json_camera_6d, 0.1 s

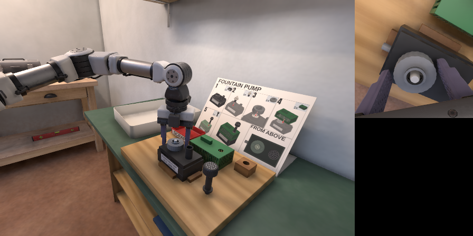R -7 81 572, -4 92 40, 98 11 -15, 65. Base. Camera 1259, 4 -92 -39
{"arm": {"position": [-0.007, 0.081, 0.572], "rotation": [0.182, -0.387, 0.904, 0.982, 0.109, -0.152], "gripper": 0.065}, "base": [0.000, 0.000, 0.000]}

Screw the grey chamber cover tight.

{"arm": {"position": [-0.006, 0.081, 0.571], "rotation": [0.183, -0.386, 0.904, 0.982, 0.109, -0.152], "gripper": 0.025}, "base": [0.000, 0.000, 0.000]}
